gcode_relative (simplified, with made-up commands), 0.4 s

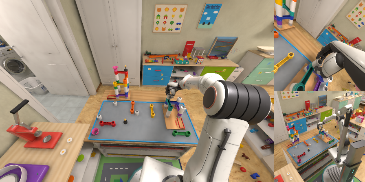R 723 93 991, 0 0 -100, 89 45 -1, 30, tips 21 41 176, 33 93 178, 9 92 177, -14 61 79, -31 59 72. Base. Camera 21 184 1633, 70 24 -68, 32 -95 0

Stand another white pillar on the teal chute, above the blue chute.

G91 G1 X0.0 Y0.2 Z-4.2 A0.0 B0.0 C0.0 S15.5
